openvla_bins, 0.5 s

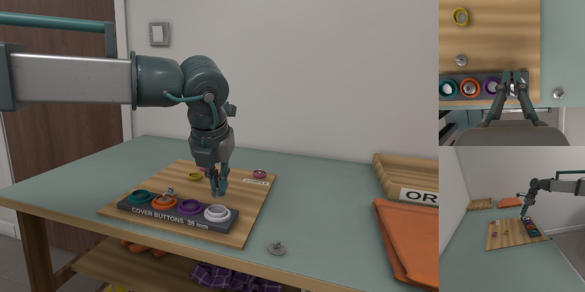R 0 77 587, 12 76 64, 94 13 -32, 5. Camera 320, 3 -96 -28

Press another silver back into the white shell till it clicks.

127 136 115 128 145 134 0
